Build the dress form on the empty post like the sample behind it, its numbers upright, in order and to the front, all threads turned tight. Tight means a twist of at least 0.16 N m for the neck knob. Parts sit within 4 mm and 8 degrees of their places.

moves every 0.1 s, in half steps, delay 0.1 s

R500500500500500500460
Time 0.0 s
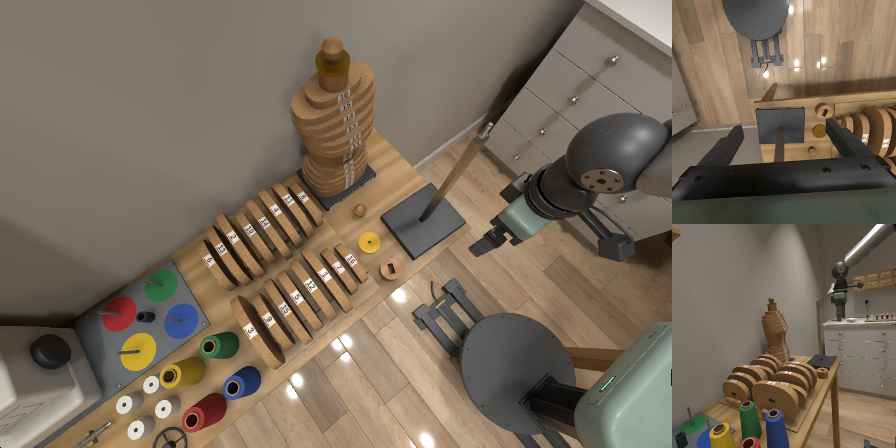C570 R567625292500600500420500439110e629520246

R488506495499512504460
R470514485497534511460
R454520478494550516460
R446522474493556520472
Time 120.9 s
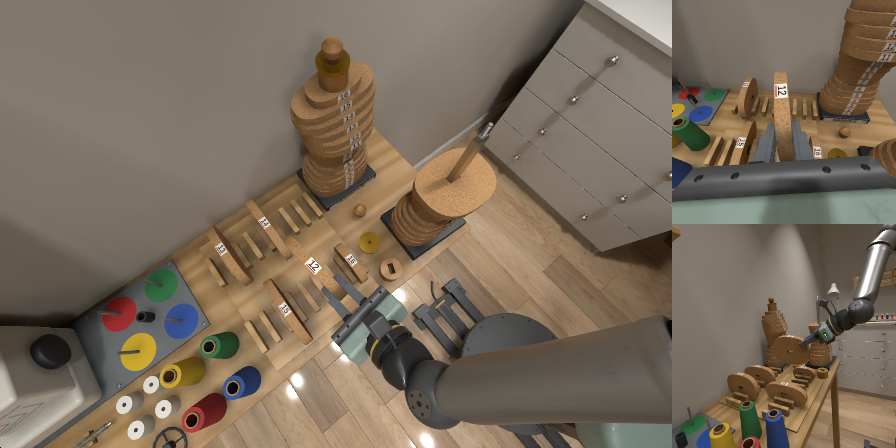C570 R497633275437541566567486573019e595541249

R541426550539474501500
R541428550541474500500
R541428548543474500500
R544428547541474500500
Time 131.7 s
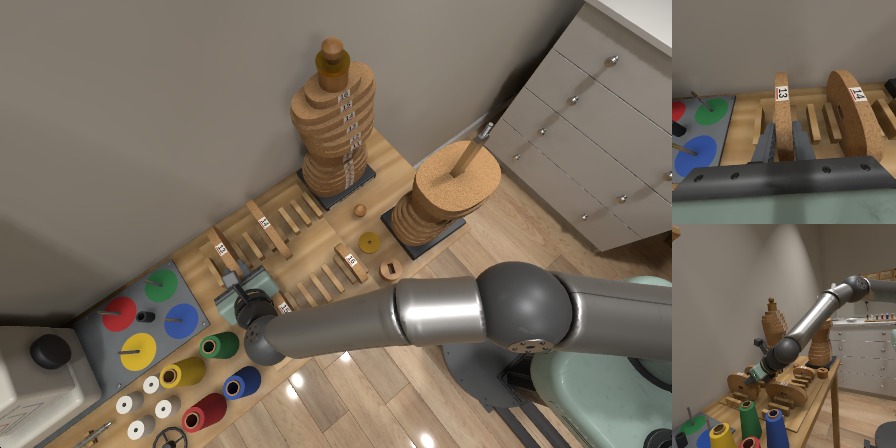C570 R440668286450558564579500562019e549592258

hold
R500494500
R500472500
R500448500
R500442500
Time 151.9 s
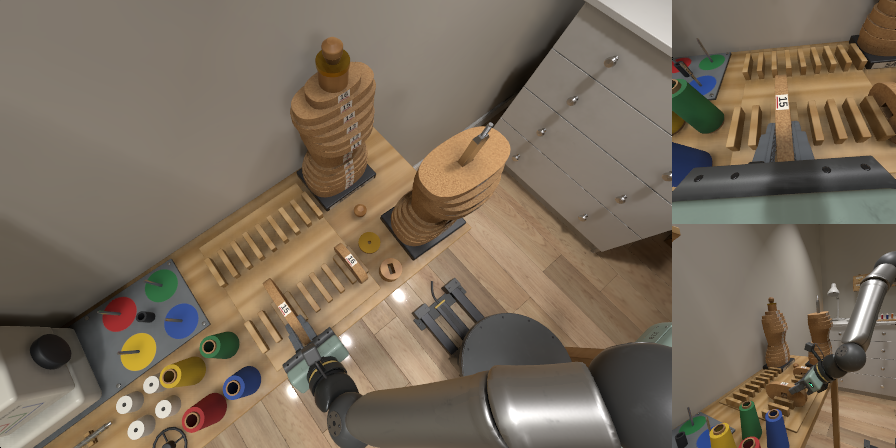C570 R474673257451559564579500561019e569579236

R500494500
R500464500
R500430502
R508408506504496501500
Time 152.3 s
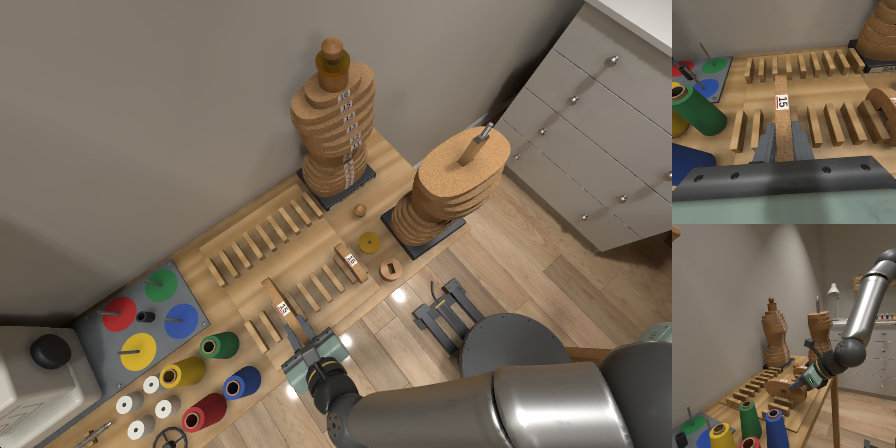C570 R474662257450559564579500561019e571573237

R516400517513492501500
R528400528521486501500
R536408538527480502500
R544412547533478502500
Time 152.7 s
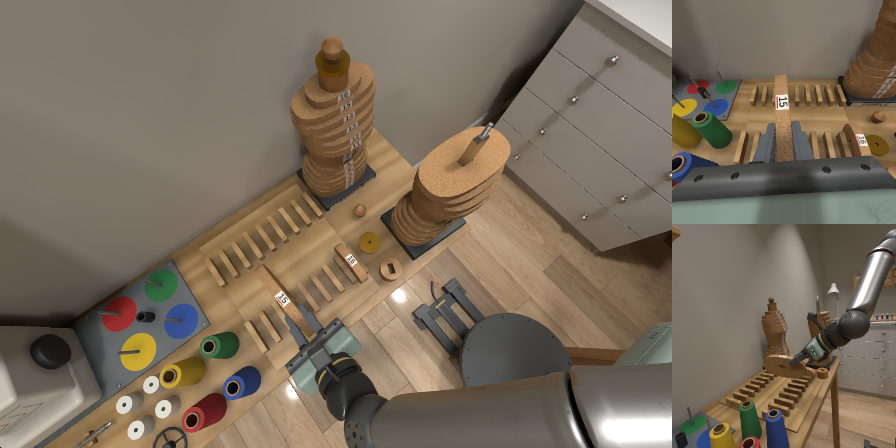C570 R480643262443549566572492569019e580555238

R547416550537476501500
R550420552539476499500
R552422551539476499500
R554422551539476499500
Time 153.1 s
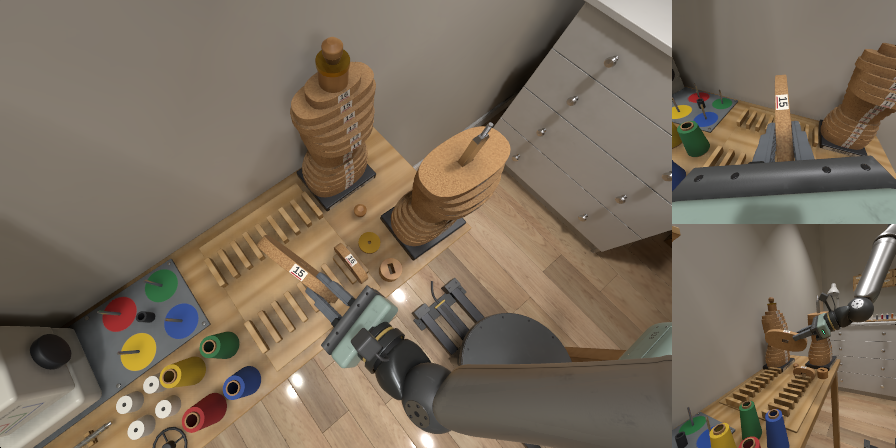C570 R491625274430529565558470576019e593541239

R554422551539476499500
R555422548541476498500
R557426546541476498500
R557428546540476496500
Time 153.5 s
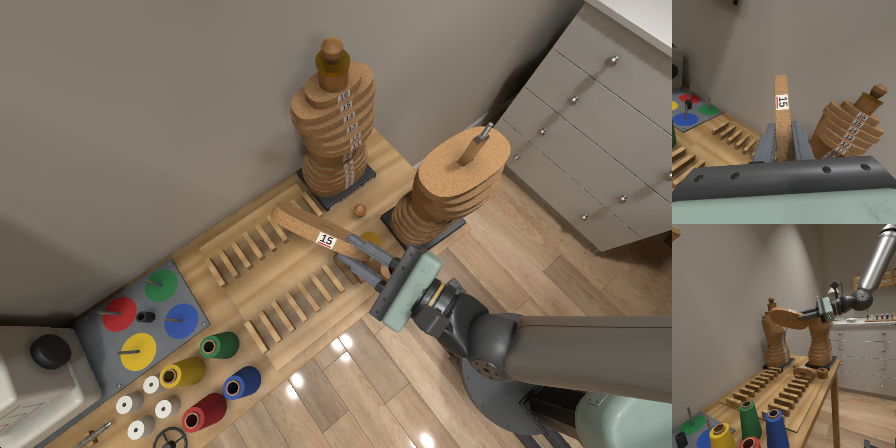C570 R504608284419511557543446572019e607530243

R559428547540476496500
R562428544540476496500
R566432543540476496500
R568436543542478496500
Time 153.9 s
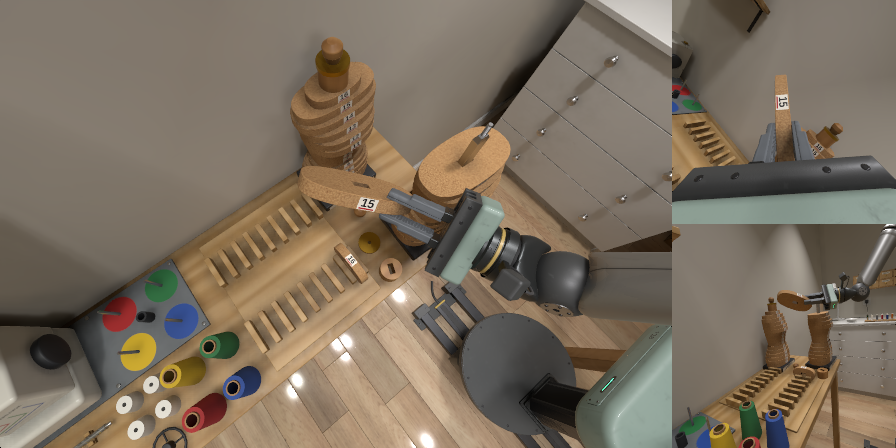C570 R518592295410499543529424558019e622522245

R572440542542478494500
R576448541541478492500
R580458542539478492500
R583476544539478490500e531494509
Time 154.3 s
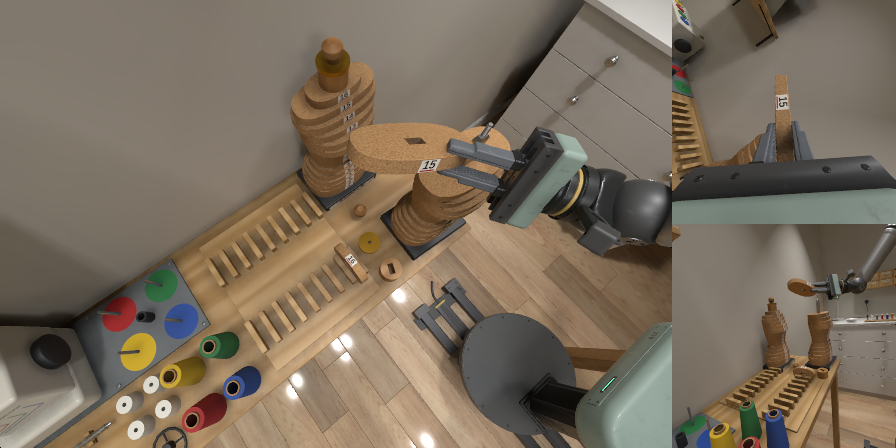C570 R538580305403493523514406532019e635518246

R586492547539478490500
R584510547536480489500
R580524550532482488500
R568526543526482489500
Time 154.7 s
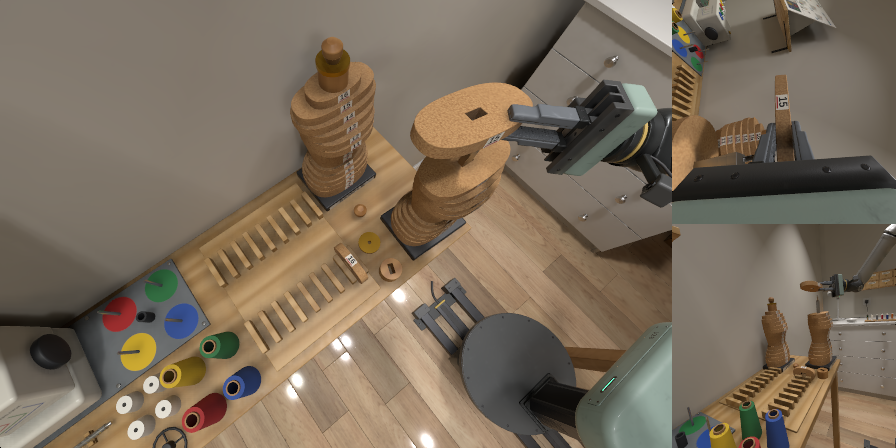C570 R554582315400497509504401510019e638518252

R552526535520486491500
R528516520511494495500
R508504506
hold
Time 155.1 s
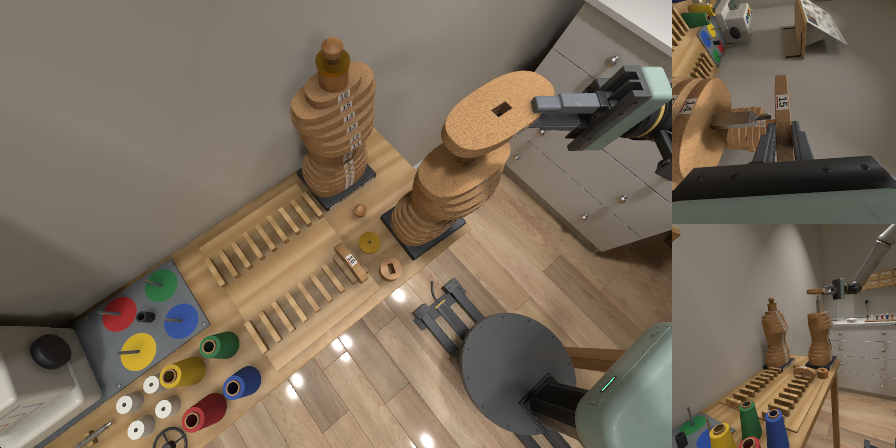C570 R562585320400501502499400500019e638520258

hold
R500524500500500502500
R500546500
R499552502500502502500
